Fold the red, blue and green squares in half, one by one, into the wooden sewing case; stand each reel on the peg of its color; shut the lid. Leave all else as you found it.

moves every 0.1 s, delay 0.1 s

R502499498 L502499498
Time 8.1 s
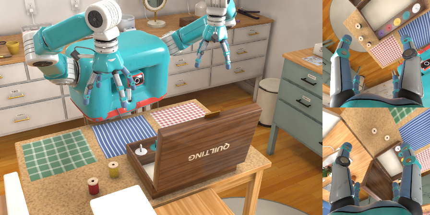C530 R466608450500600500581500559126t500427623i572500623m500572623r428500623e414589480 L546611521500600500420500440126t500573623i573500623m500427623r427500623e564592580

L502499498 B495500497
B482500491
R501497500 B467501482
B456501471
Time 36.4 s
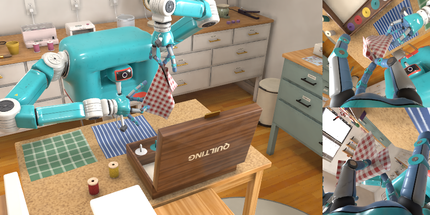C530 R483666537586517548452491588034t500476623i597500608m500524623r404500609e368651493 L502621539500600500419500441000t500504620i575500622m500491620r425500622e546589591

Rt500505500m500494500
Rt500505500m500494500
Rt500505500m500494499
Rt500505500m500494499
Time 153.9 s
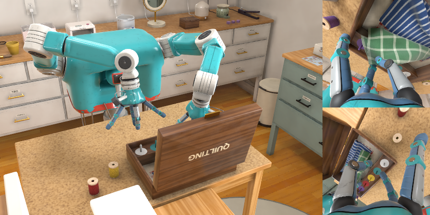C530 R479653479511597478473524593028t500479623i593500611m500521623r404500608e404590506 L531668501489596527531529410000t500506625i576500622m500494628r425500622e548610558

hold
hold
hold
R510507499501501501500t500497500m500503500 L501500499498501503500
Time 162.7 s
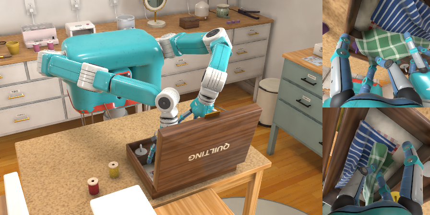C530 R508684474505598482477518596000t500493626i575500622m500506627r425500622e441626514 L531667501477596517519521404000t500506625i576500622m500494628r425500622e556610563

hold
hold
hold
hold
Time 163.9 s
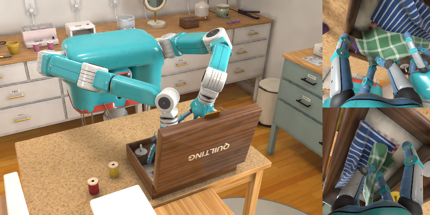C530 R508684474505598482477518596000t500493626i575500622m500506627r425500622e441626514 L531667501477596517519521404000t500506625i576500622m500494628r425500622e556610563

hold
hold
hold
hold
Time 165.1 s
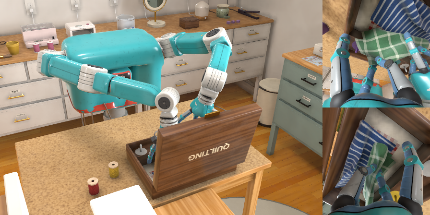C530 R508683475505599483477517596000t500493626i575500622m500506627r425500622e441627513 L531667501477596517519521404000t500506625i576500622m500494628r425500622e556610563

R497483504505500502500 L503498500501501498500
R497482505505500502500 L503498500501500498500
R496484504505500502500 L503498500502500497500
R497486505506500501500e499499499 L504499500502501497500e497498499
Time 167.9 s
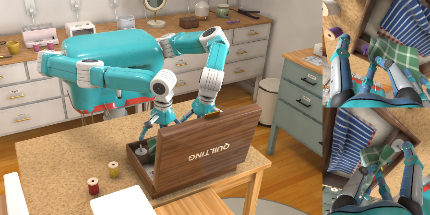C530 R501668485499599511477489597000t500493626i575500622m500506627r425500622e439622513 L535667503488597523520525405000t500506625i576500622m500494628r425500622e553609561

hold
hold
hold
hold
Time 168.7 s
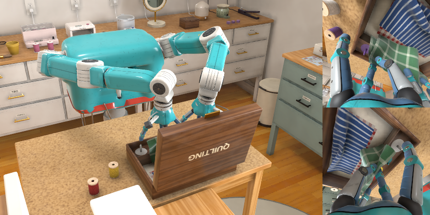C530 R501667485499599511477489597000t500493626i575500622m500506627r425500622e439622513 L535667503488597523520525405000t500506625i576500622m500494628r425500622e553609561

hold
hold
hold
hold
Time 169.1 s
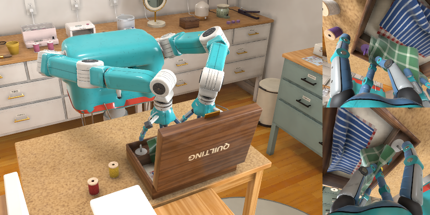C530 R501667485499599511477489597000t500493626i575500622m500506627r425500622e439622513 L535667503488597523520525405000t500506625i576500622m500494628r425500622e553609561

hold
hold
hold
hold
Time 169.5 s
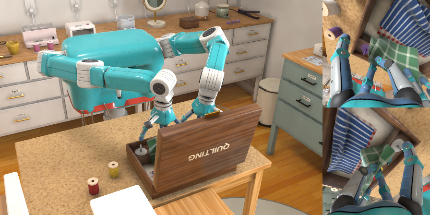C530 R501667485499599511477489597000t500493626i575500622m500506627r425500622e439622513 L535667503488597523520525405000t500506625i576500622m500494628r425500622e553609561

hold
hold
hold
hold
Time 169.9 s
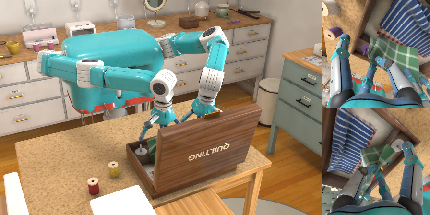C530 R501667485499599511477489597000t500493626i575500622m500506627r425500622e439622513 L535667503488597523520525405000t500506625i576500622m500494628r425500622e553609561

hold
hold
hold
hold
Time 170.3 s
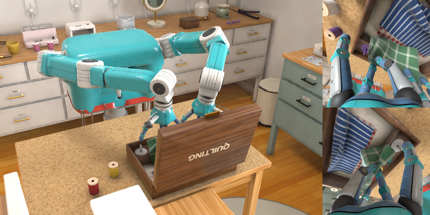C530 R501667485499599511477489597000t500493626i575500622m500506627r425500622e439622513 L535667503488597523520525405000t500506625i576500622m500494628r425500622e553609561

hold
hold
hold
hold
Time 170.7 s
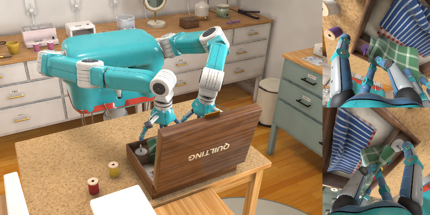C530 R501667485499599511477489597000t500493626i575500622m500506627r425500622e439622513 L535667503488597523520525405000t500506625i576500622m500494628r425500622e553609561

hold
hold
hold
R502502498499498499500 L502502498
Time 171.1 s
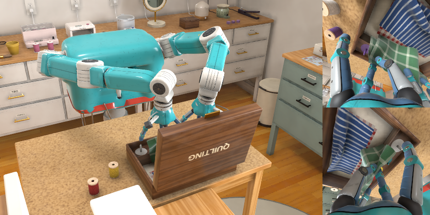C530 R501667485499599511477489597000t500493626i575500622m500506627r425500622e439622513 L535667503488597523520525405000t500506625i576500622m500494628r425500622e553609561

R503505497498497498500 L502505496500501499500
R503506495498496498500 L502507496500502499500
R504506495498496498500 L502507496500503499500
R504506496497496498500 L503506496
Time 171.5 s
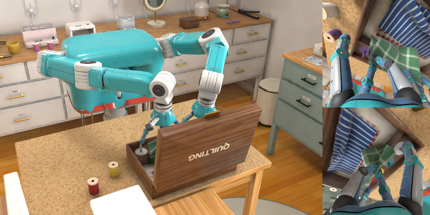C530 R502670484501600508472492596000t500493626i575500622m500506627r425500622e438622512 L536669502490597523518525405000t500506625i576500622m500494628r425500622e552610560

R504506495497496498500 L503506496500502499500
R503506495497496498500 L503506496499502499500
R504506495497496498500 L503506496499502500500
R503506495497496498500 L503506496500502499500
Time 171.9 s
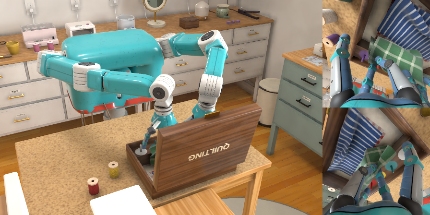C530 R503673482503600504466498594000t500493626i575500622m500506627r425500622e437623510 L537672500492597523515524404000t500506625i576500622m500494628r425500622e551612559

R504507495497497498500 L502507495500502499500
R504508494497497498500 L503507494499503498500
R505508493497497498500 L504506494499503498500
R505508493496497498500 L504506494499502498500
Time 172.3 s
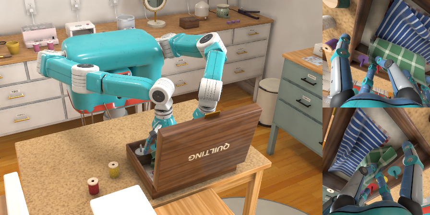C530 R504676480506600499461503592000t500493626i575500622m500506627r425500622e435624509 L538675499495597522512523403000t500506625i576500622m500494628r425500622e550614557

R505508493496497498500 L503506494499502498500
R505508493496497498500 L503506493499502498500
R505508494497497498500 L504506493499502497500
R505508493497497498500 L504506493499503497500
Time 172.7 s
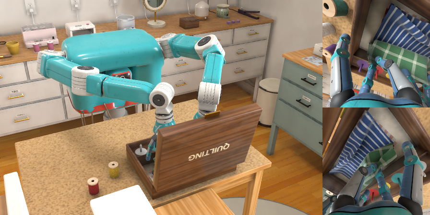C530 R506680477509599494458510590000t500493626i575500622m500506627r425500622e435626509 L539677496498598521510521403000t500506625i576500622m500494628r425500622e548616556

R505508492496497498500 L504506493498503498500
R505507492495498498500 L504505493498502497500
R505506493495498498500 L504503493497502497500
R505505492496498499500 L503502492497502497500
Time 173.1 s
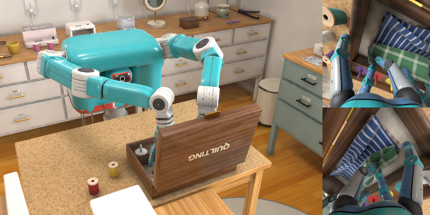C530 R508683474513598488455516588000t500493626i575500622m500506627r425500622e435628508 L540680494503598519507518402000t500506625i576500622m500494628r425500622e546617554

R505505492496498499500 L504502492497502497500
R506505492496498499500 L504502493497502497500
R505504492496499499500 L504501493496502496500
R505504493496499499500 L504501493496502497500
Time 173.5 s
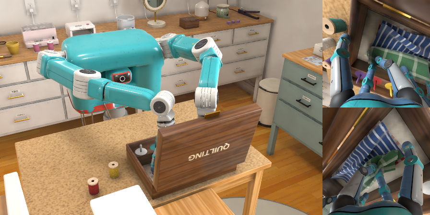C530 R510685471515597483452522585000t500493626i575500622m500506627r425500622e436629509 L542681490509599514505513401000t500506625i576500622m500494628r425500622e545617554

R504504493496499499500 L504501494497502497500
L503501496
R502500498
hold
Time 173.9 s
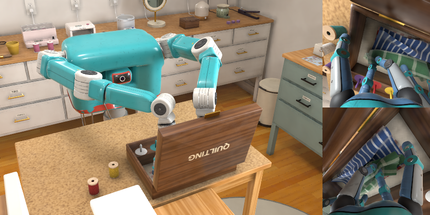C530 R511687469516596479452526584000t500493626i575500622m500506627r425500622e437631509 L543681489513599510503509401000t500506625i576500622m500494628r425500622e545617554

hold
hold
hold
hold
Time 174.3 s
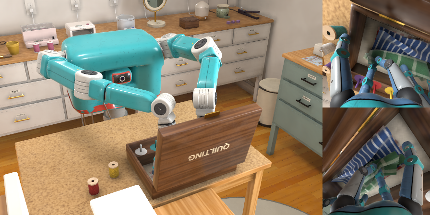C530 R511686469516596479452526584000t500493626i575500622m500506627r425500622e437631510 L543681489513599510503509401000t500506625i576500622m500494628r425500622e545617554

hold
hold
hold
hold
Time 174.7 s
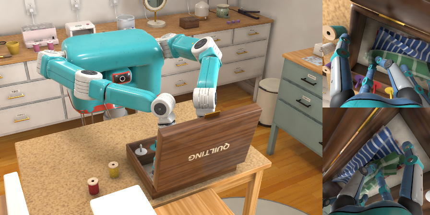C530 R511686469516596479452526584000t500493626i575500622m500506627r425500622e437631510 L543681489513599510503509401000t500506625i576500622m500494628r425500622e545617554

hold
hold
hold
hold
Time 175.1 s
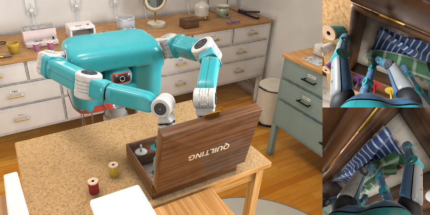C530 R511686469516596479452526584000t500493626i575500622m500506627r425500622e437631510 L543681489513599510503509401000t500506625i576500622m500494628r425500622e545617554

hold
hold
hold
hold
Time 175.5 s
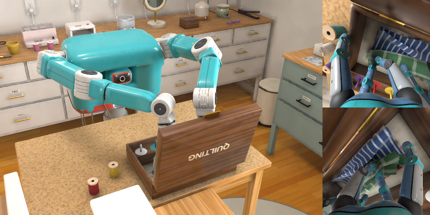C530 R511686469516596479452526584000t500493626i575500622m500506627r425500622e437631510 L543681489513599510503509401000t500506625i576500622m500494628r425500622e545617554

hold
hold
hold
hold
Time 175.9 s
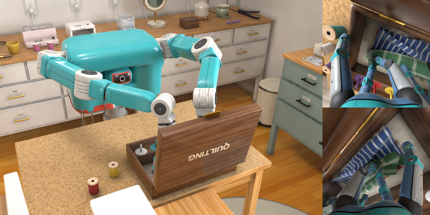C530 R511686469516596479452526584000t500493626i575500622m500506627r425500622e437631510 L543681489513599510503509401000t500506625i576500622m500494628r425500622e545617554

hold
hold
hold
hold
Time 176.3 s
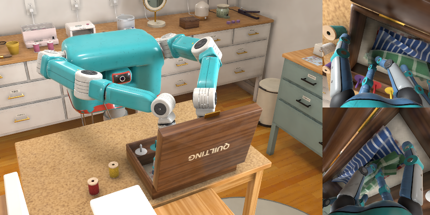C530 R511686469516596479452526584000t500493626i575500622m500506627r425500622e437631510 L543681489513599510503509401000t500506625i576500622m500494628r425500622e545617554

hold
hold
hold
hold
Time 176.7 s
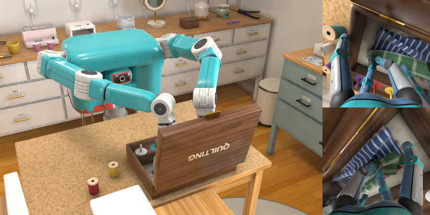C530 R511686469516596479452526584000t500493626i575500622m500506627r425500622e437631510 L543681489513599510503509401000t500506625i576500622m500494628r425500622e545617554

hold
hold
hold
hold
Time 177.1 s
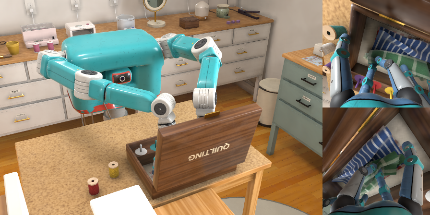C530 R511686469516596479452526584000t500493626i575500622m500506627r425500622e437631510 L543681489513599510503509401000t500506625i576500622m500494628r425500622e545617554

hold
hold
hold
hold
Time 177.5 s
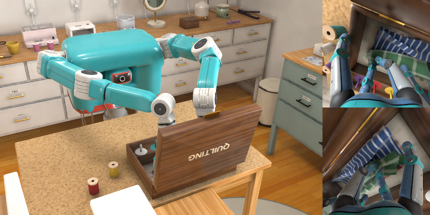C530 R511686469516596479452526584000t500493626i575500622m500506627r425500622e437631510 L543681489513599510503509401000t500506625i576500622m500494628r425500622e545617554

hold
hold
hold
hold
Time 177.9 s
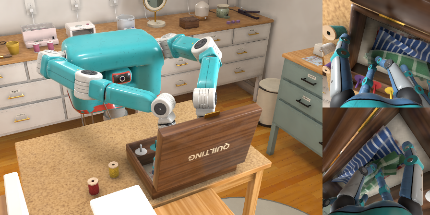C530 R511686469516596479452526584000t500493626i575500622m500506627r425500622e437631510 L543681489513599510503509401000t500506625i576500622m500494628r425500622e545617554

hold
hold
hold
hold
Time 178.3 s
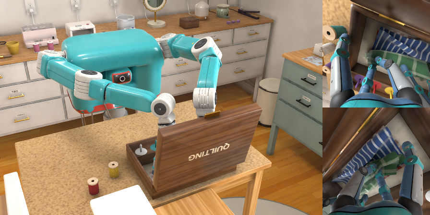C530 R511686469516596479452526584000t500493626i575500622m500506627r425500622e437631510 L543681489513599510503509401000t500506625i576500622m500494628r425500622e545617554

hold
hold
hold
hold
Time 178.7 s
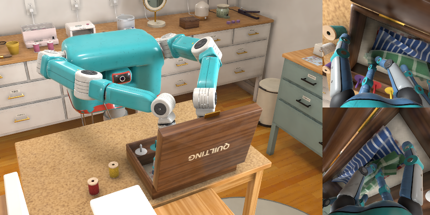C530 R511686469516596479452526584000t500493626i575500622m500506627r425500622e437631510 L543681489513599510503509401000t500506625i576500622m500494628r425500622e545617554

hold
hold
hold
hold
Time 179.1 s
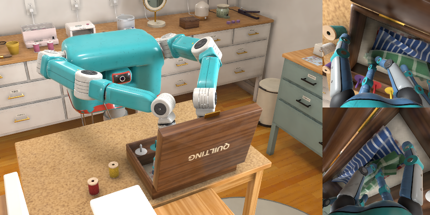C530 R511686469516596479452526584000t500493626i575500622m500506627r425500622e437631510 L543681489513599510503509401000t500506625i576500622m500494628r425500622e545617554

hold
hold
hold
hold
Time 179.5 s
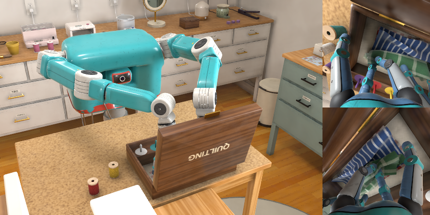C530 R511686469516596479452526584000t500493626i575500622m500506627r425500622e437631510 L543681489513599510503509401000t500506625i576500622m500494628r425500622e545617554

hold
hold
hold
hold
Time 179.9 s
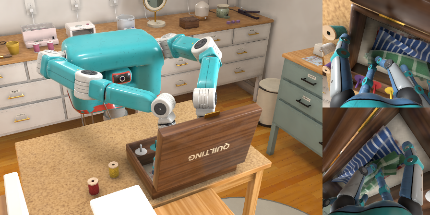C530 R511686469516596479452526584000t500493626i575500622m500506627r425500622e437631510 L543681489513599510503509401000t500506625i576500622m500494628r425500622e545617554

hold
hold
hold
hold
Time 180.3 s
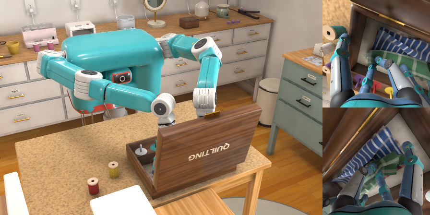C530 R511686469516596479452526584000t500493626i575500622m500506627r425500622e437631510 L543681489513599510503509401000t500506625i576500622m500493628r425500622e545617554

hold
hold
hold
hold
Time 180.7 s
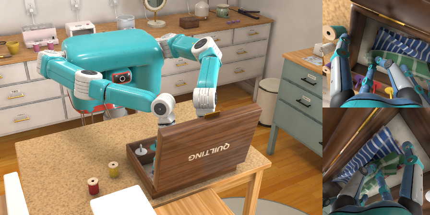C530 R511686469516596479452526584000t500493626i575500622m500506627r425500622e437631510 L543681489513599510503509401000t500506625i576500622m500493628r425500622e545617554

hold
hold
hold
hold
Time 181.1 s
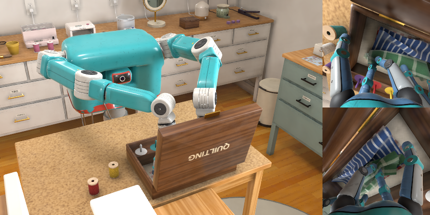C530 R511686469516596479452526584000t500493626i575500622m500506627r425500622e437631510 L543681489513599510503509401000t500506625i576500622m500493628r425500622e545617554

hold
hold
hold
R500492502502501501500 L500493501501499502500
